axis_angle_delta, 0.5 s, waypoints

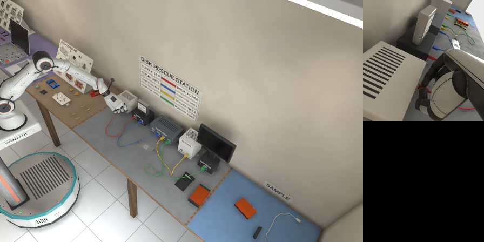R 743 -234 31, 26 4 -97, 13 -99 0, 0, tips 25 53 154, 26 78 156, 9 64 88, -14 61 79, -32 59 71. Base. Camera -63 -1500 1550, 53 43 -73, 71 -70 11

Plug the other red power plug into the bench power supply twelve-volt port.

position: -1.1 -0.2 0.0; rotation: 0.01 -1.00 -0.02 2.1; gripper: 0.0; thumb: 0.5 2.2 -1.2; index: 0.5 -2.0 -1.3; middle: 0.0 0.0 0.0; ring: 0.0 0.0 0.0; little: 0.1 0.0 0.0
base: 0.0 0.0 0.0
